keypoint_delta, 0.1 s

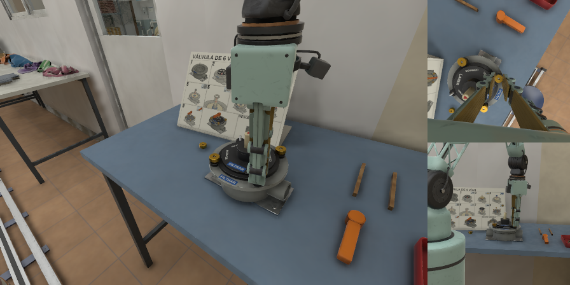R 77 284 330, 0 100 0, -36 0 -93, 22. Base. Camera 406, -3 54 84, 100 6 0

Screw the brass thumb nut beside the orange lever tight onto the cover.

R499500500506499485494499514 B500500500
